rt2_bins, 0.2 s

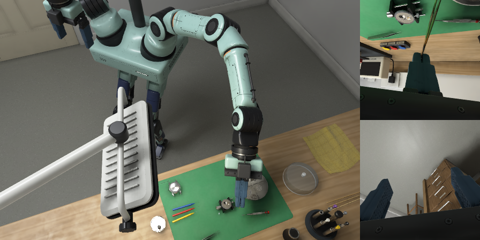R 295 34 270, 0 0 -100, 0 100 0, 94. L 494 664 86, 71 27 -65, -29 95 7, 1. Camera 782 622 828, -51 -24 -82, -43 90 0

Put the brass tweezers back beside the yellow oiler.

0 128 128 128 128 128 128 0 127 115 125 121 144 106 255
